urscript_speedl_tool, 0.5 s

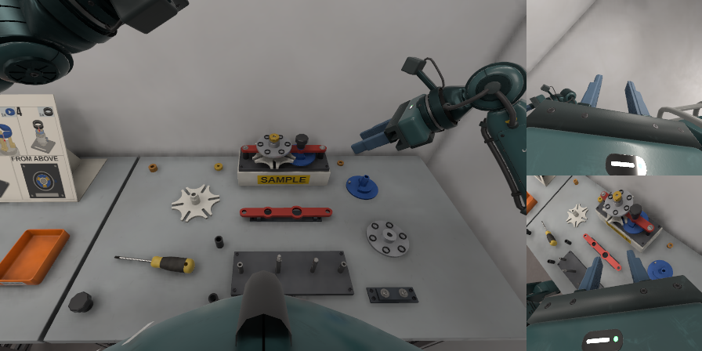R 208 307 399, -57 74 36, 58 5 82, 44. L -22 -26 254, 89 -43 14, -11 -50 -86, 42. Base. Head 0 46. Camera 565, 0 72 70, 100 0 0

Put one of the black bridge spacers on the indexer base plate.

speedl(in_tool([-0.054, 0.178, 0.146, -0.27, -0.15, 0.32]), a=5) # right
rq_move(152) # right
speedl(in_tool([-0.225, -0.087, -0.035, 0.09, -0.83, -0.04]), a=5) # left
rq_move(158) # left
set_base([0.000, 0.000, 0.000])
set_head([0.00, 0.00])
